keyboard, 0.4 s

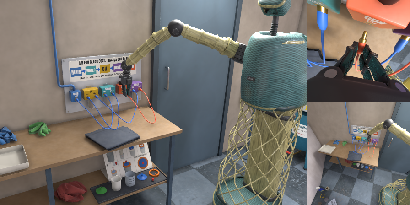R -197 766 2143, -1 100 2, 86 0 51, 16. Base. Camera 1774, 1 36 93, 100 -3 0

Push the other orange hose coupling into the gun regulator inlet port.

> a5 w9 x16
